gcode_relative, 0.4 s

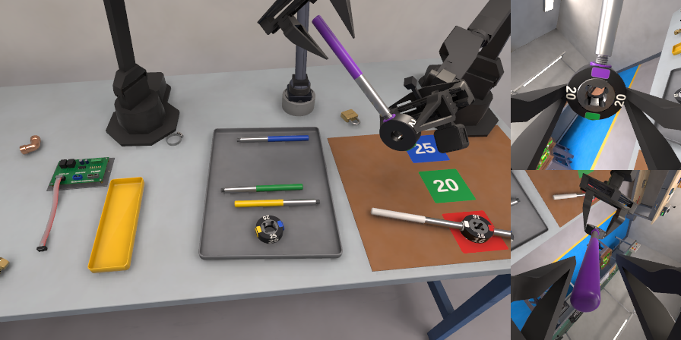R 352 -6 392, 53 58 -61, 3 71 70, 48. L 434 107 274, 75 -66 1, -45 -52 -72, 59. Camera 839 -132 647, -67 -1 -75, 2 100 -2

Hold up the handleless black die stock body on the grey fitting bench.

T1 G91 G1 X-1.9 Y5.0 Z3.3 A-32.0 B-19.8 C37.0 S47.9
T2 G91 G1 X0.0 Y0.0 Z0.0 A0.0 B0.0 C0.0 S49.4
